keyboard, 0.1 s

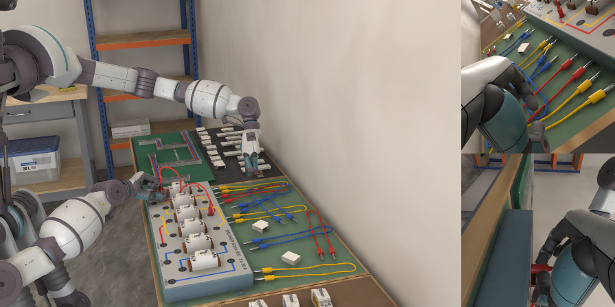R -256 784 1559, 84 46 30, -21 -25 95, 0, tips 20 45 131, 28 71 135, 9 55 79. L 43 791 1700, 0 100 -4, -11 4 99, 9, tips 24 -37 134, 26 -79 135, 9 -54 93. Base. Camera 843, -1 38 92, 100 4 0

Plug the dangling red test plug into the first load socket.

R> r1 s1 thumb -1 -2 2 index -1 2 2 L> a2 f5 q1 x1
